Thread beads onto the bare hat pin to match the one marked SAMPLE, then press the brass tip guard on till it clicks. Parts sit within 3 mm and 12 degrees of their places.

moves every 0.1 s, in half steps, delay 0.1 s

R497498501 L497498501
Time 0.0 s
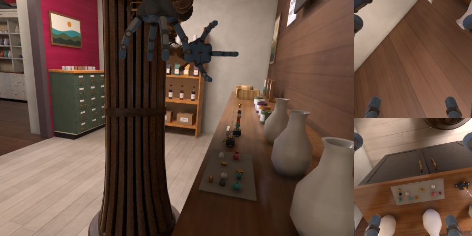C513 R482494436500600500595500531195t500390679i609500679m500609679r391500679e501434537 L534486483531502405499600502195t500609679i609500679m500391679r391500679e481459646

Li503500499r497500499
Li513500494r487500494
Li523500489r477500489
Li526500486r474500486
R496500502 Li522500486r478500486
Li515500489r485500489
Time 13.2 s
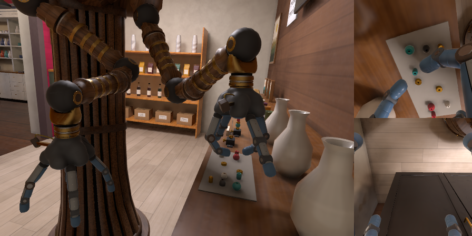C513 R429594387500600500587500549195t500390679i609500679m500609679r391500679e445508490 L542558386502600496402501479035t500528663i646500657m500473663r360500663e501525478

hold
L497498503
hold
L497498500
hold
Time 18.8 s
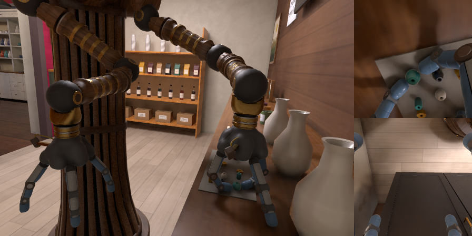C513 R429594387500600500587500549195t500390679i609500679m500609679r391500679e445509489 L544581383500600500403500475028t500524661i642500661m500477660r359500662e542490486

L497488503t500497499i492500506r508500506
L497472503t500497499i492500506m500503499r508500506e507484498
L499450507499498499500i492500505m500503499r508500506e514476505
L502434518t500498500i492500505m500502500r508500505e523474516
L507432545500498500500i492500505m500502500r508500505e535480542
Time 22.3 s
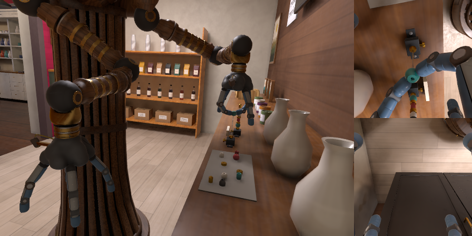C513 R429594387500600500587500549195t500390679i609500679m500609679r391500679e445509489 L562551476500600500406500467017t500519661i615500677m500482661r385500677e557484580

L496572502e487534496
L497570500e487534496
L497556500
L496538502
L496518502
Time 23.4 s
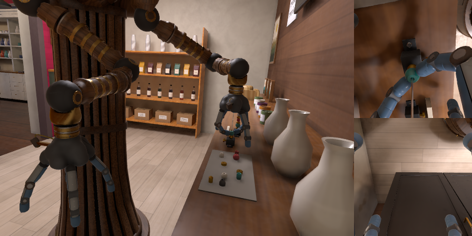C513 R429594387500600500587500549195t500390679i609500679m500609679r391500679e445509489 L562571476500600500406500467017t500519662i615500677m500482661r385500677e552493580

L497490500t500501500
L497474500500502500500t500502499m500498500
L496452502500506500500t500502499m500498499
L496424502500506500500t500502500m500497500e518460498
L497402500500506500500i510500495r490500495e524448495
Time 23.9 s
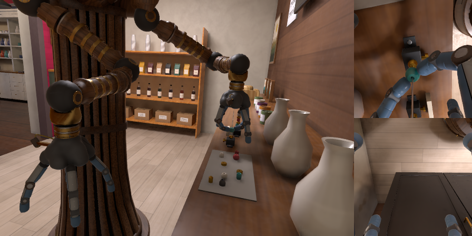C513 R429594387500600500587500549195t500390679i609500679m500609679r391500679e445509489 L562565476500600500405500469022t500522662i615500677m500480661r385500677e553491580

L496394493500506500500t500501501i517500491m500497502r483500491e525448488
L488404480500506500500t500501501i517500491r483500490e526456472
L478448448501508501500t500501501i516500489m500498502r484500489e527478443
L467494419501508501500i514500490r487500491e525502410
L462526403500506500500t500501500i512500491m500499500e517518401
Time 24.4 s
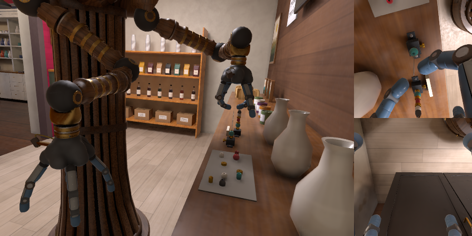C513 R429594387500600500587500549195t500390679i609500679m500609679r391500679e445509489 L560542471500600500403500475027t500524663i634500667m500477662r366500667e560479575

L464540405500508500500m500499500r493500495e510522402
L468544409500508500500r496500497e506520406
L475544407499506499500i501500499e502518405
L482544406499508499500r499500499
L489544404497508500500
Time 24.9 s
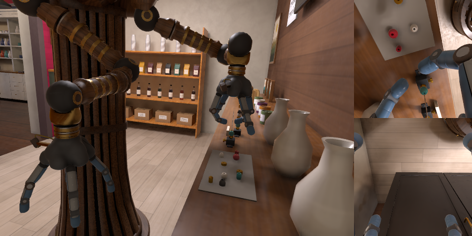C513 R429594387500600500587500549195t500390679i609500679m500609679r391500679e445509489 L551553444500600501402500481029t500525663i646500658m500476663r354500658e563483547

L498544404496506499500
L503544404497506497500e485508406
L508544405497508497500i502500498r498500498e482502406
L509542412497508497500e477506411
L506540436496506499500e477512434
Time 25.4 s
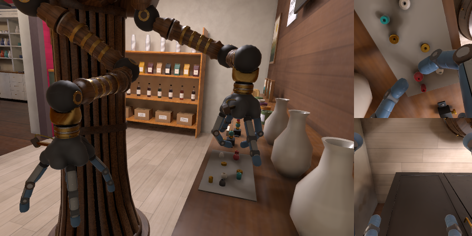C513 R429594387500600500587500549195t500390679i609500679m500609679r391500679e445508489 L552565417500600501401500488029t500525663i644500659m500476663r356500659e559486520

L502534460496504499500
L502520483r497500497
L501504499499502499500
hold
L497498500499500499500
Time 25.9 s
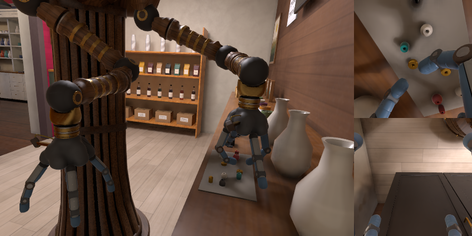C513 R429594387500600500587500549195t500390679i609500679m500609679r391500679e445508490 L553573407499600501400500492029t500525663i644500659m500476663r356500660e555488510

hold
R497500500
L496500502
hold
hold
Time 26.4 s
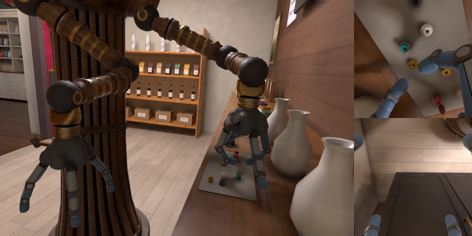C513 R429594387500600500587500549195t500390679i609500679m500609679r391500679e445508489 L553573407500600500400500492029t500525663i644500659m500476663r356500660e555489511

L497496500
hold
L497500500
L496514502
L496526502
L497528500
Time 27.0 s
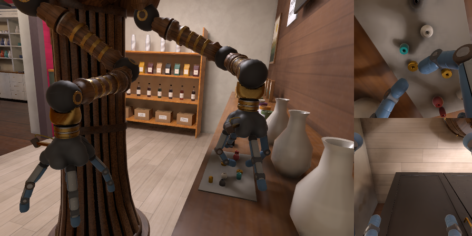C513 R429594387500600500587500549195t500390679i609500679m500609679r391500679e445508489 L552576407500600500400500492029t500525663i644500659m500476663r356500660e555489510

L497522500
L496510502
hold
hold
hold
L497498500t500498500i502500498m500503500r498500498
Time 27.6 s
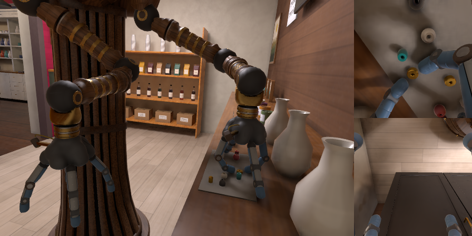C513 R429594387500600500587500549195t500390679i609500679m500609679r391500679e445508489 L552580407500600500400500492029t500525663i644500659m500476663r356500660e553492510

Lt500495500m500505500
Lm500505500
Lt500495500m500505500r497500497
Lt500495500m500505500
Lt500495500m500505500
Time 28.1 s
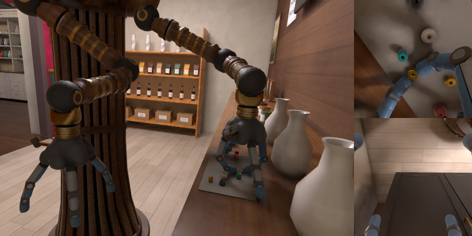C513 R429594387500600500587500549195t500390679i609500679m500609679r391500679e445508489 L552580407500600500400500492018t500519663i643500660m500481663r358500661e553492510

Lt500495500m500505500
Lt500500499m500502499
Lt500498498i501500499m500504496r498500498
Lt500498497i497500502m500506495r502500501
Lt500497498i495500504r504500503
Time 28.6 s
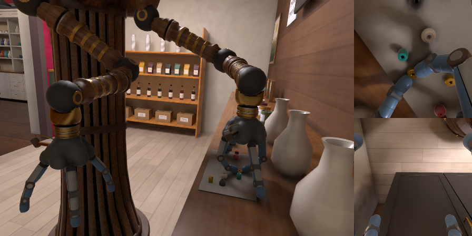C513 R429594387500600500587500549195t500390679i609500679m500609679r391500679e445508489 L552580407500600500400500492012t500516662i642500661m500484662r359500662e553492510

Li495500504r504500503
Li498500501r501500501
L497486500
L497472503i501500499r499500499e507484498
L499452513t500496498i502500498r501500500e514476508
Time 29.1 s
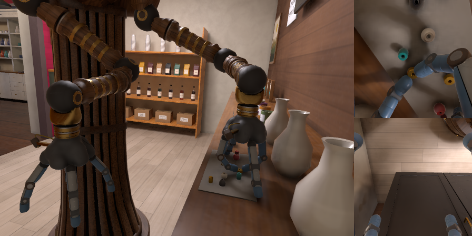C513 R429594387500600500587500549195t500390679i609500679m500609679r391500679e445508489 L552578407500600500400500492012t500516662i631500670m500485662r365500667e554492510

L501436523i502500499r503500502e519474521
L504430548500494500500i501500499r507500504e522478543
L507434573500486500500t500496497i501500499r508500505e524482564
L511442587501480501500e522488579
L509452595501478501500r507500504e516494584
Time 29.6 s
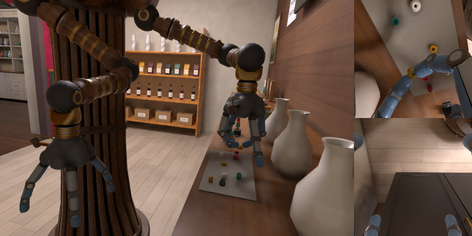C513 R429594387500600500587500549195t500390679i609500679m500609679r391500679e445508489 L554561419501600499401501485011t500516663i626500673m500484663r373500672e560485522

L508454596501478501500e510496585
L509454595501476501500e508492585
L511454596501474501500i504500497r504500502
L509454597504474501500
L509454597504474501500
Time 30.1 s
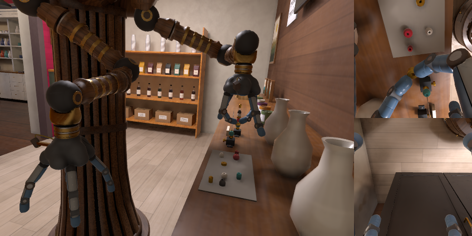C513 R429594387500600500587500549195t500390679i609500679m500609679r391500679e445508489 L558549446501600499407500463011t500515663i624500674m500484663r380500675e563484548

L511456596501474501500e492488584
L509464595501476501500r502500501
L511476590501476501500
L507494573503478503500
L504506551504480501500
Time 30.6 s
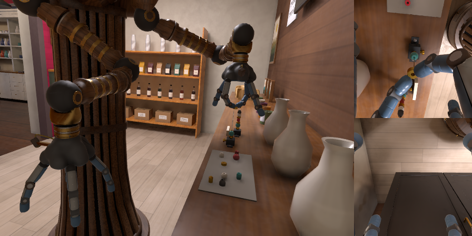C513 R429594387500600500587500549195t500390679i609500679m500609679r391500679e445508489 L561540471500600499419500442011t500515663i623500675m500484663r382500677e559483573

L499506524503488500500
L497502506
hold
hold
hold
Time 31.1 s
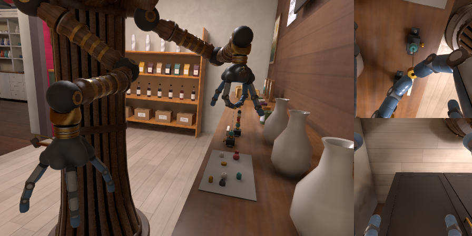C513 R429594387500600500587500549195t500390679i609500679m500609679r391500679e445509489 L562541476500600500423500436011t500515663i623500675m500484663r382500677e557485579

hold
L497496503
L499498504e503492500
L497498503
hold
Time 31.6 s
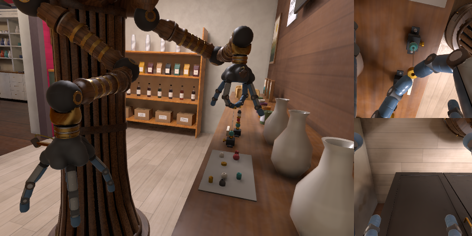C513 R429594387500600500587500549195t500390679i609500679m500609679r391500679e445509489 L562541476500600500423500436011t500515663i623500675m500484663r382500677e557484579

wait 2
L496500499
L497506497
L496514499
L497522500
L497536500
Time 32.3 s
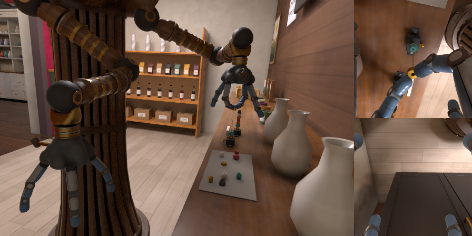C513 R429594387500600500587500549195t500390679i609500679m500609679r391500679e445509489 L562543476500600500423500436011t500515663i623500675m500484663r382500677e557485579

L496552502
L496568502e486530500
L497574500e486530500
L496562502e487528499
L496544502e490520499
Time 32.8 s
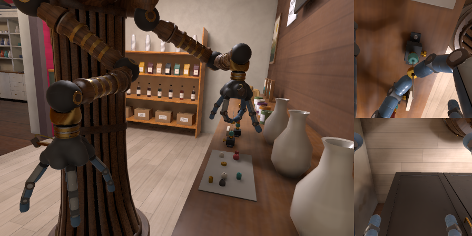C513 R429594387500600500587500549195t500390679i609500679m500609679r391500679e445508489 L562559476500600500423500436011t500515663i623500675m500484663r382500677e553492579

L497522500
hold
hold
hold
hold
Li505500497m500503498
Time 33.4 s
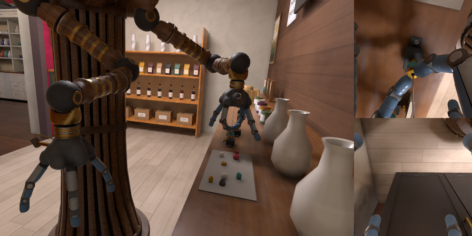C513 R429594387500600500587500549195t500390679i609500679m500609679r391500679e445508489 L562566476500600500423500437011t500515663i623500675m500484663r382500677e552495580

L496496502t500499499i502500499m500501499
L496494502t500501500i501500500m500499500
L497494500500502500500t500502500i499500500m500499500
L497488500500512500500t500503500m500498500
L497480500500524500500t500506500i511500493m500494500r487500493
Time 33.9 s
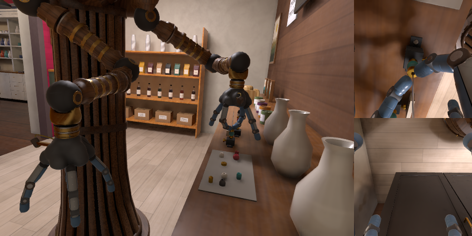C513 R429594387500600500587500549195t500390679i609500679m500609679r391500679e445508489 L562565476500600500422500438013t500517662i622500675m500484663r382500677e552495580

L496470502500530500500t500506500i516500489m500494500r480500488
L496462502500530500500i518500487r480500487
L497454500500532500500r484500488e518462498
L497448500500532500500i509500493r490500492e520456497
L497444497500534500500i509500492r493500494e520458494
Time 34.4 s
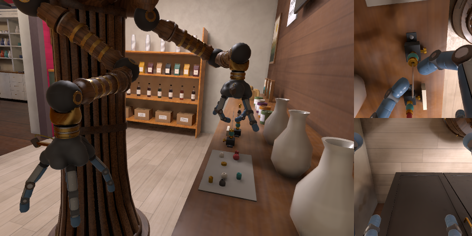C513 R429594387500600500587500549195t500390679i609500679m500609679r391500679e445508489 L562555476500600500407500463026t500523663i638500664m500478663r359500662e555487580

L496448490500534500500i505500496e519462485
L495468473500534500500i504500496
L496492458500536500500
L496516452500536500500
L495530456500536500500
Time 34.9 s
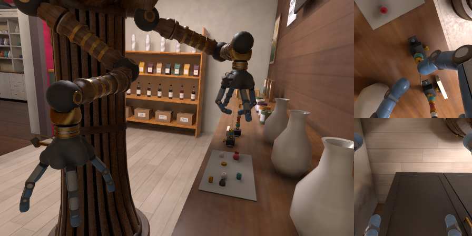C513 R429594387500600500587500549195t500390679i609500679m500609679r391500679e445508489 L561547469500600500400500497026t500523662i645500658m500477663r354500658e560478574

L495534459500536500500
L495534459500536500500e509502456
L493534461499536499500e509500456
L495534459499536499500
L495534459499534499500
